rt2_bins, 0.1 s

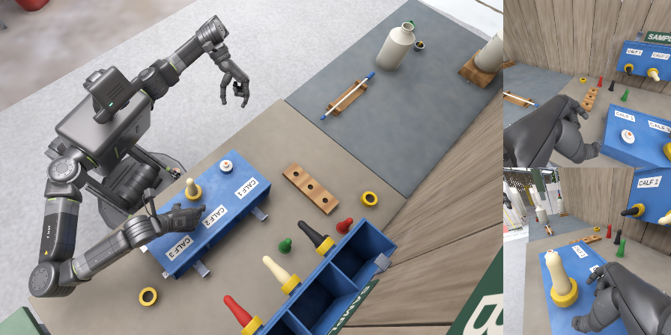R 482 -102 129, -28 55 -79, 89 45 0, 44, tips 15 5 125, 15 84 126, 7 43 74, -10 40 66, -21 39 59. L 442 242 272, 22 -61 -76, -94 -34 1, 31, tips 15 -15 124, 15 -78 125, 6 -43 74, -10 -40 66, -21 -39 59. Base. Camera 798 -343 1150, -19 41 -89, 87 49 4

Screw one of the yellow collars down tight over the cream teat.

0 131 135 128 128 128 128 134 128 128 128 128 129 128 128 128 128 128 128 128 128 128 128 128 128 128 128 128 128 173 128 128 128 128 128 128 128 128 128 128 128 128 128 128 128 128 128 128
